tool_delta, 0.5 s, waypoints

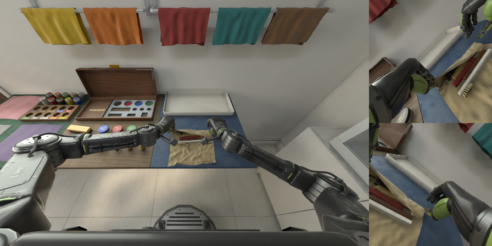R 143 538 430, -7 90 43, -11 -43 90, 17, tips 15 31 124, 21 63 126, 4 64 125, -13 64 122, -28 63 109. L -66 537 426, 14 93 34, -36 37 -86, 0, tips 14 -39 124, 20 -50 125, 4 -46 125, -13 -47 122, -28 -48 109. Base. Head 0 49. Camera 1405, 0 75 66, 100 0 0

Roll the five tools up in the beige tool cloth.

R500489512532491526511t500494500i500506500m500505500r500505499l501508500 L500502502t503479492i500513495m501504498r500499500l500499500
